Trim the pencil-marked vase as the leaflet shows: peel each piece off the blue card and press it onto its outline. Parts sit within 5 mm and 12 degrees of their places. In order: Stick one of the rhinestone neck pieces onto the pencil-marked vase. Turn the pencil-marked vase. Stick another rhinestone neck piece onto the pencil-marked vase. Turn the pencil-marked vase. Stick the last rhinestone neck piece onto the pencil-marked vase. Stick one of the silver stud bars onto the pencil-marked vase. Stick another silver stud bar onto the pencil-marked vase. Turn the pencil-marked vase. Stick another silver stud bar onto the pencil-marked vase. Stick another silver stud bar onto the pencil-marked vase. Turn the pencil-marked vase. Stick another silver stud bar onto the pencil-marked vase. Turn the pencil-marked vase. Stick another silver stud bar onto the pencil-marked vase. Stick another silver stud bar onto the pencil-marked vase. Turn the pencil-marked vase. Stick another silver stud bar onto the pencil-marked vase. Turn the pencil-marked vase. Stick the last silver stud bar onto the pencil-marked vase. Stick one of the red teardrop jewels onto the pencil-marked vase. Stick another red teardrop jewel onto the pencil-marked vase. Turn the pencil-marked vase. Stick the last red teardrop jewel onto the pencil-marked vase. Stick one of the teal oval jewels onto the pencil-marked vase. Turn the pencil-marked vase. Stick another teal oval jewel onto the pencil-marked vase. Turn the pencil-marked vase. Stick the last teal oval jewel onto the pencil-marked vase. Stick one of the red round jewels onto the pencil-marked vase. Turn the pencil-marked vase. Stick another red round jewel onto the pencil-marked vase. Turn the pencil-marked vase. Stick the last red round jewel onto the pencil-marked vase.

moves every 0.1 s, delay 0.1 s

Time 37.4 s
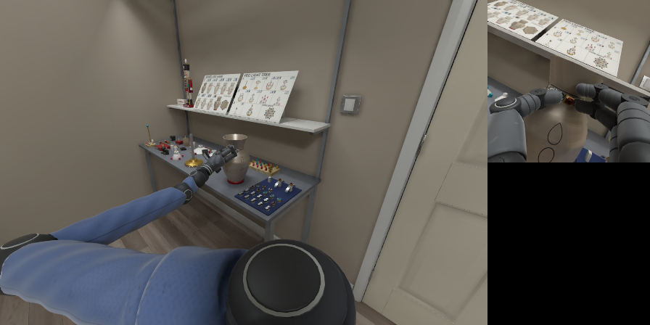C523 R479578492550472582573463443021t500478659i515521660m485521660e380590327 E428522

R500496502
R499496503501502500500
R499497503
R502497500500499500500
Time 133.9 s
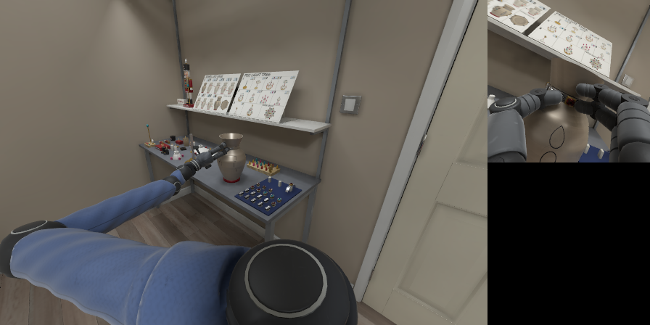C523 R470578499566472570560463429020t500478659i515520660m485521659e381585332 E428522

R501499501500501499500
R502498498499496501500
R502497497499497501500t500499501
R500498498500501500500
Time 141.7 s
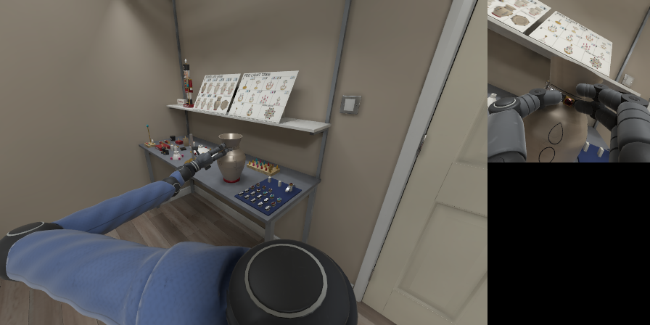C523 R470579498566472570559463429021t500477658i515520660m485521660e380585331 E428522

hold
hold
R503498499
R504497499
R503496500
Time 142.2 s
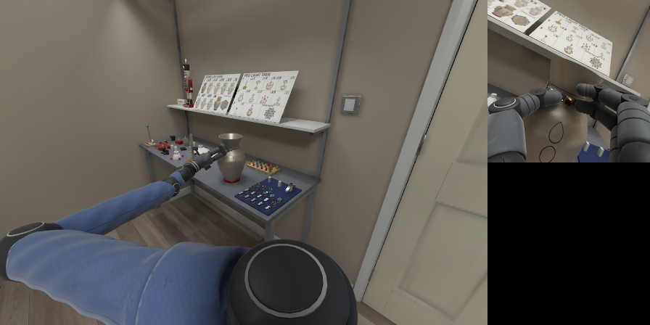C523 R470579498566472570559463429021t500477658i515520660m485521660e380586331 E428522

R501496502500501501500
R500496503500502500500
R500497503501503499500
R502497500500499500500
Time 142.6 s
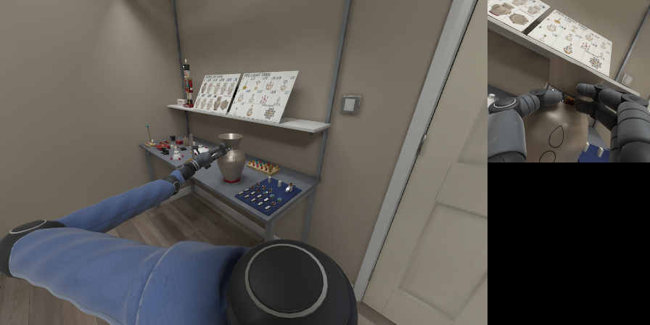C523 R470578499568472568558463427021t500477658i515520660m485521660e381585332 E428522

R503497498499495501500t500500501
R502496498500498501500
R500498500501503499500
R500499501500501500500
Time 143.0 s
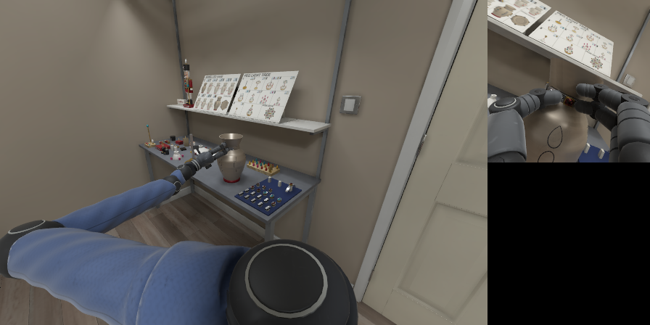C522 R470577499566473569560463429021t500478659i515520660m485521660e381585332 E428522

R502499498499497501500e499495500
hold
R501497498501501500500
R499499499
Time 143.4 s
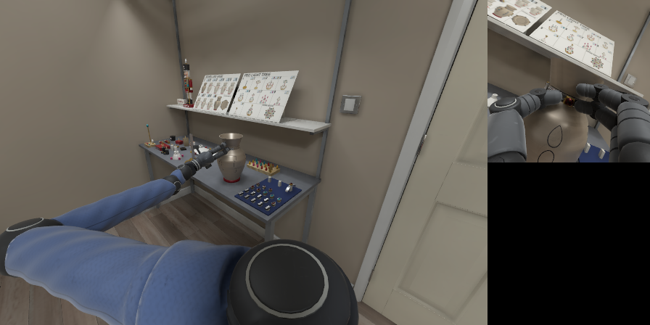C523 R471577499565473571561463430021t500478659i515520660m485521660e380583332 E428522

R499500498
R499500497
R499501496
hold
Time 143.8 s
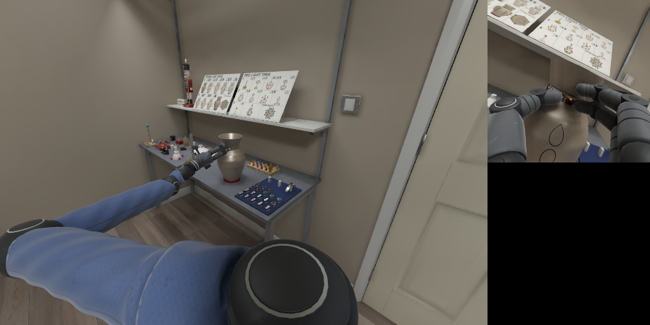C523 R470578498567473569560463429021t500478659i515520660m485521660e380584332 E428522

hold
hold
R502498499500500499500
R503497499
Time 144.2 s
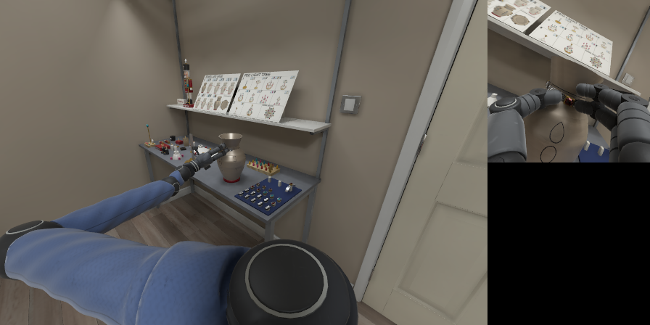C523 R469578498566473569560463429021t500478659i515520660m485521660e380584331 E428522

R503496500
R502496502
R501496503501502499500
R501497502501503499500
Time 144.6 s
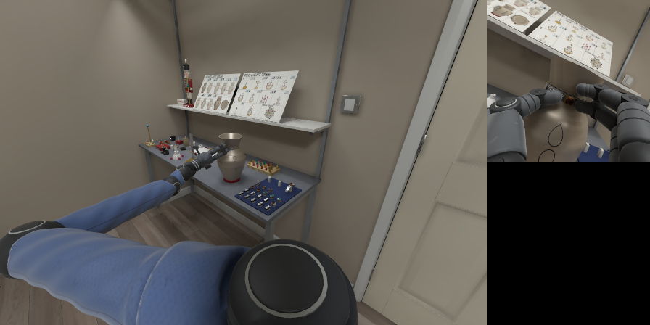C523 R470578499566472569559463428020t500478659i515520660m485521660e381585332 E428522

R502497500500499500500
R503497497499495502500t500499500
R502497498500499501500
R500497501501504499500
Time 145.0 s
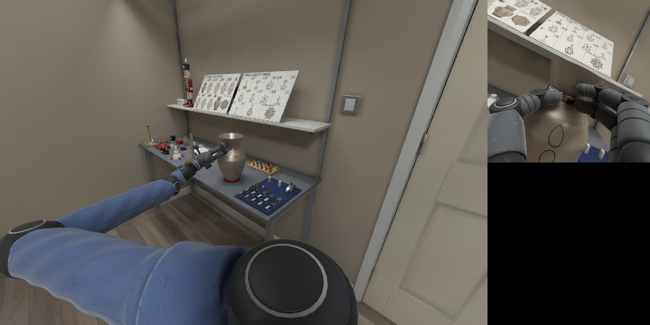C523 R471577499565473571561463430021t500477659i515520660m485521660e381585332 E428522

R500499501500501499500
R502498498499496501500
R502497496500497501500
R501497498501501500500
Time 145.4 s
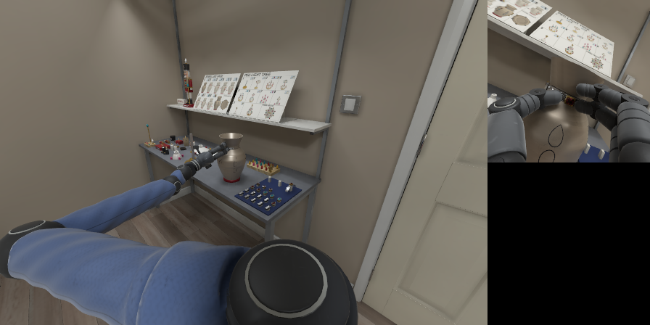C523 R471577499565473571561463430021t500477658i515520660m485521660e381585332 E428522

R499500500
R499500498e501501502
R499500497t500500501
R499500496
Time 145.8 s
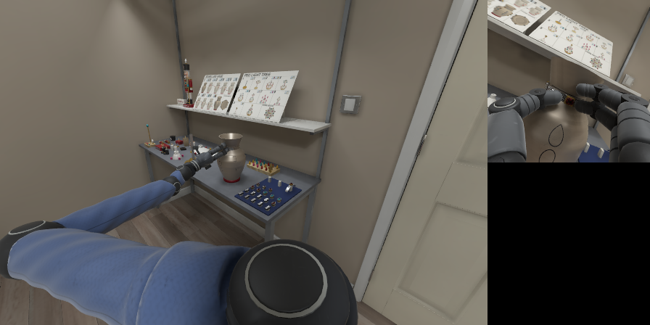C523 R470578498566472570559463429021t500477658i515520660m485521660e381585332 E428522

hold
hold
hold
hold
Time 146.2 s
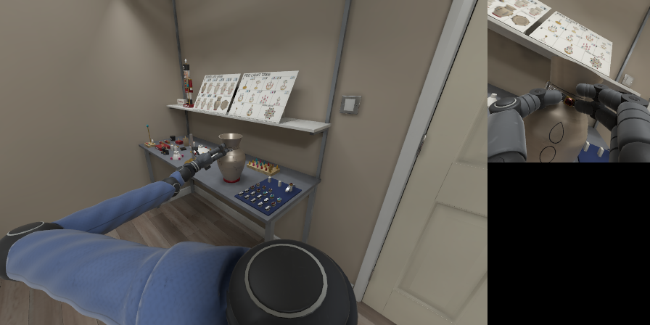C523 R470579498566472570559463429021t500477659i515520660m485521660e380585331 E428522

R502498499500501500500
R503498498
R503497500
R501496502
R500496504500502500500t500500499
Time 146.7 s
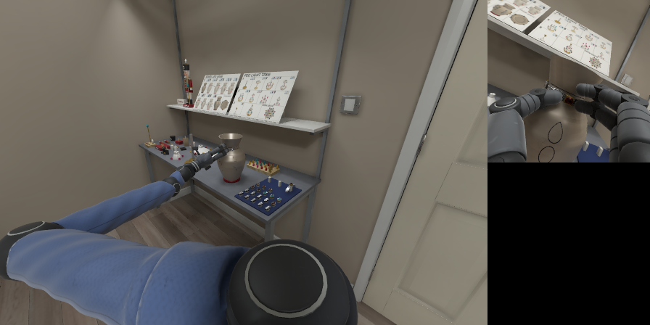C523 R470579498567472569559463428021t500477659i515520660m485521660e381585331 E428522

R500497503501503499500
R502497500500499500500
R504497497499495501500
R502496497500498501500
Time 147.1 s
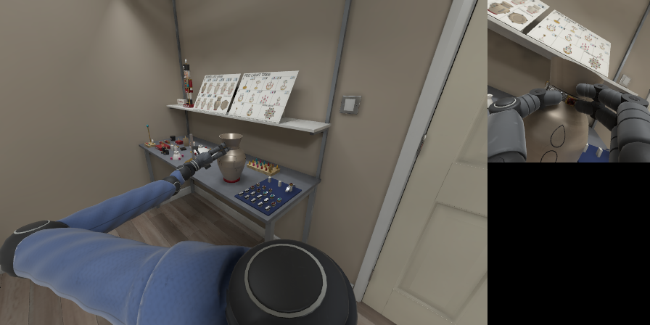C523 R470578499568472568557463427021t500478658i515520660m485521660e381586333 E428522

R499497500501503499500
R500498501500501500500t500500501
R502498499499496501500
R502497497500497501500
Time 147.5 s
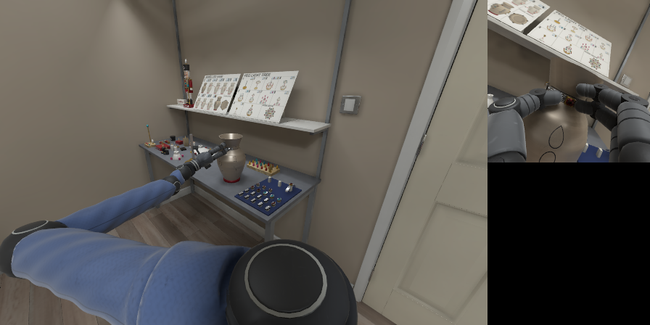C523 R470578499567472569558462428021t500477658i515520660m485521660e381585333 E428522

R501498498501501500500e502501505
R499499499
R499500498
R499501497
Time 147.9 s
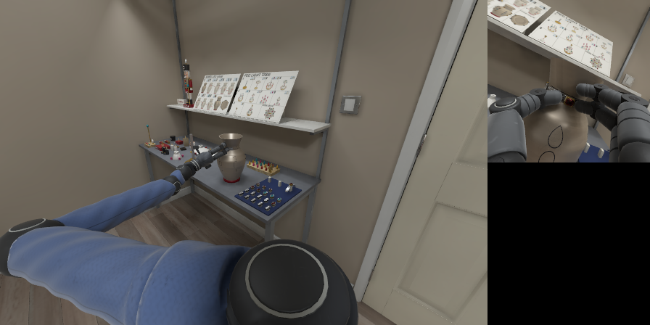C523 R470578499566472569559463428020t500478658i515520660m485521660e381584332 E428522

R499501497
R499500497
hold
hold
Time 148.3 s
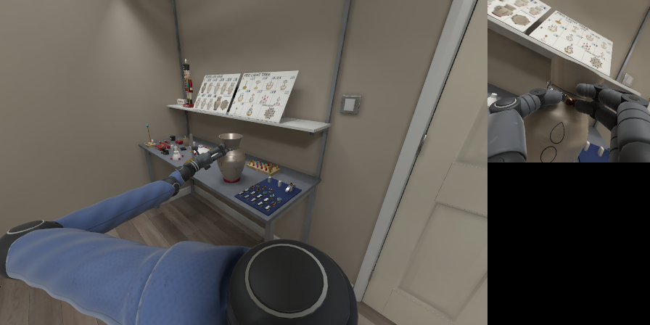C523 R469579498566472569559463429021t500478659i515520660m485521660e380585331 E428522

hold
R503498498
R504497498
R504496500
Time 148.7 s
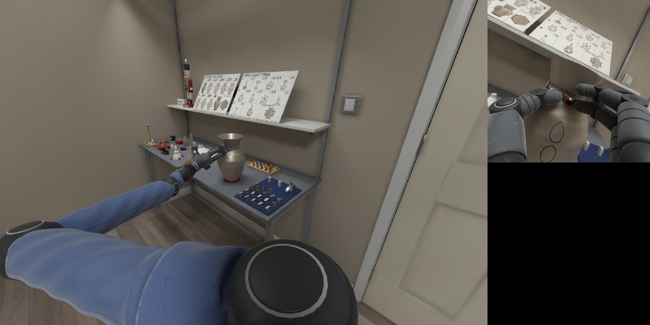C523 R470579498566472569559463428021t500478659i515520660m485521660e380585331 E428522

R502495503500501499500
R500496504501502499500
R500497502501503499500
R502497499500499500500
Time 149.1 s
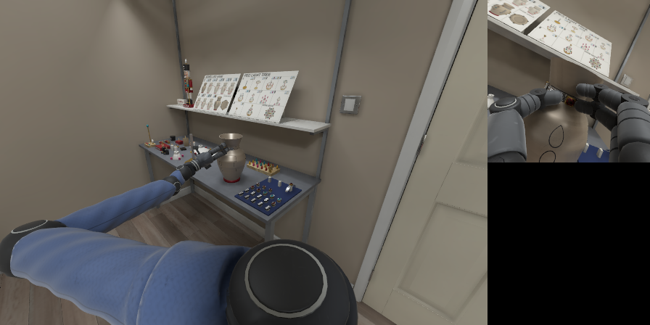C523 R470578499568471568558463427020t500478658i515520660m485521660e381585333 E428522

R504497497499495501500
R502497498500498501500
R499498501501503499500t500499500
R500498501500501500500
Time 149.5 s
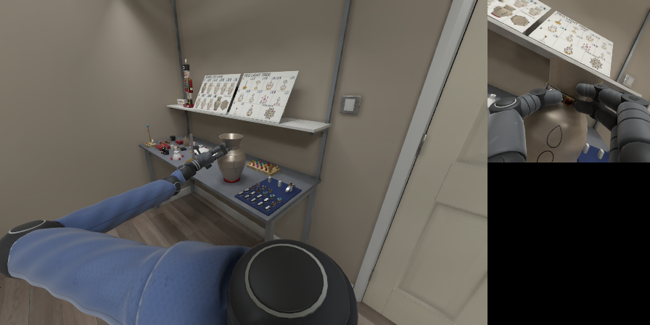C522 R470577499566472569559463428020t500478658i515520660m485521660e381585332 E428522

R503498498499497501500
hold
R501498498501501500500
R499499499
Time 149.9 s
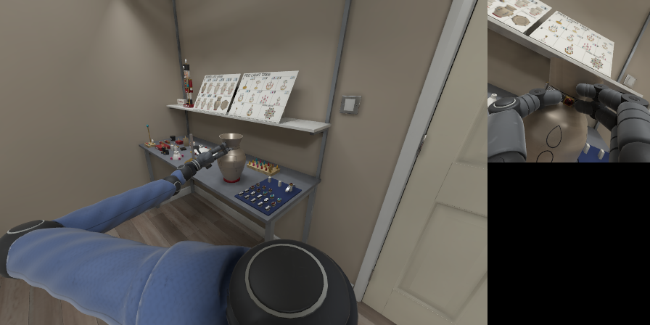C523 R471577499565473571560463430021t500477658i515520660m485521660e380584332 E428522

R498500498t500500501
R498500497
R499501497
hold
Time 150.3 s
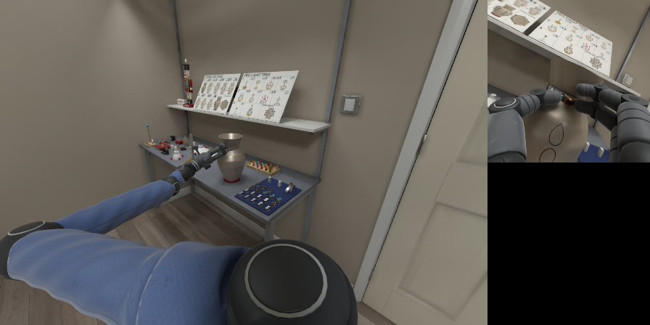C523 R470578498566472569559463428021t500477659i515520660m485521660e381585331 E428522

R500499498
hold
hold
hold
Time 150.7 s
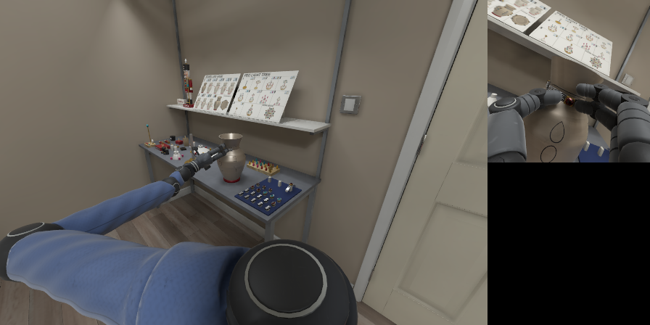C523 R469579498566472569559463428021t500477659i515520660m485521660e380586331 E428522

R503497498e501498504
R504497498
R503496500
R501496503
